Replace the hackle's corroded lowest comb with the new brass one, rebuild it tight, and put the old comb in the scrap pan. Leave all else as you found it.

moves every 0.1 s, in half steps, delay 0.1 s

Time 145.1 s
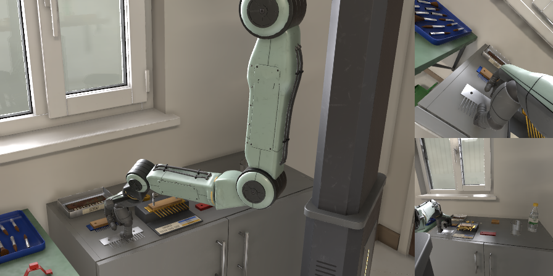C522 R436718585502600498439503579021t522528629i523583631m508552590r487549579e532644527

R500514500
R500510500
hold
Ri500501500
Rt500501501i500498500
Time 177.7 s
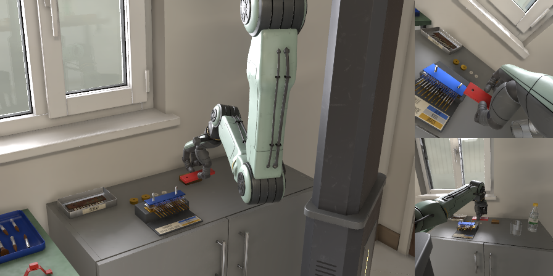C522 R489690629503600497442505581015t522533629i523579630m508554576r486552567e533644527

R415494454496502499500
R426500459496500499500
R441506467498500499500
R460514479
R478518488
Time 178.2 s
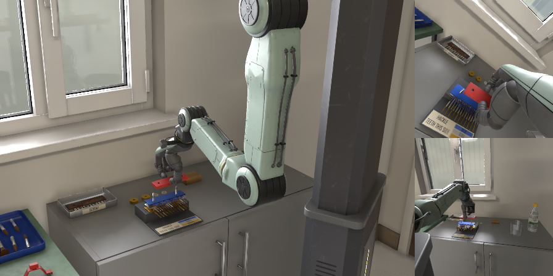C522 R470690618505600494443508582015t522533629i523579630m508554576r486552567e532644527

R491516495
R498510499
hold
hold
hold
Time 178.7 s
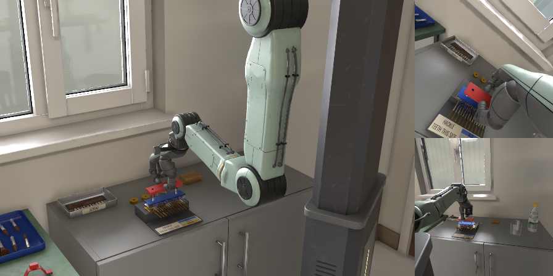C522 R467694617505600494443508582015t522533629i523579630m508554576r486552567e532644527

R502500501490500497500
R504504501485498496500
R501506502488498499500
R501506502
R500504500
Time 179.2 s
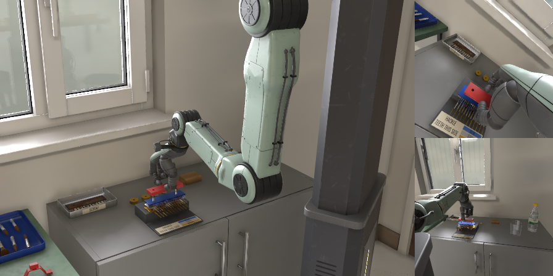C522 R468695617506599485442515580015t522533629i523579630m508554576r486552567e530644531

R501506498
hold
hold
hold
R500508500
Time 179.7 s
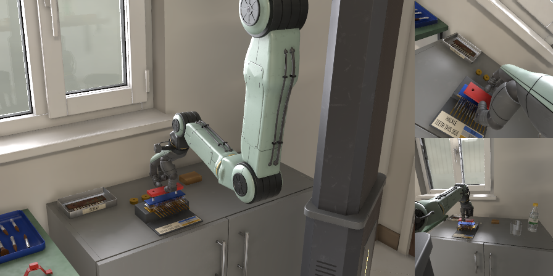C522 R468697617506599485442516580015t522533629i523579630m508554576r486552567e530644531

R500516500
R500520500
R500520500t500505498i501495498
R500512500t500502499i500498499
Rt500499500i500501500
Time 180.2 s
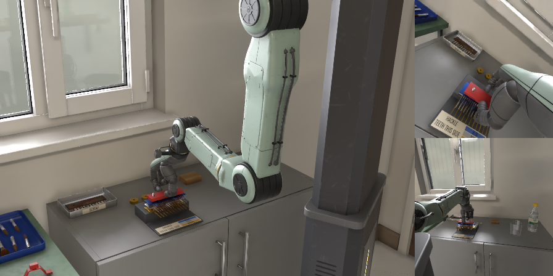C522 R468702617506599485442516580015t522533629i523579630m508554576r486552567e530644531

hold
Rt500498500i500501500
Ri500502500
Rt500497500i499503500
Rt500497500i499504500m500499503r500499503
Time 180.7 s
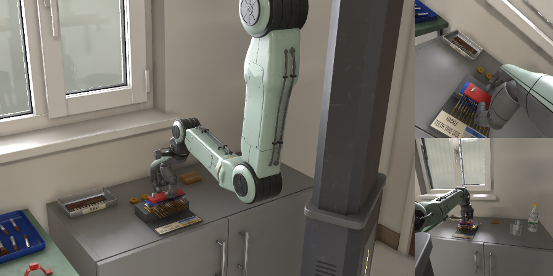C522 R468701617506599486442515580018t522530629i523581630m508554576r486552567e530644531

Rm500499507r500499506
Rm500500507r500499506
Rm500500507r500499506
Rm500499506r500498505
Rm500499505r500498505
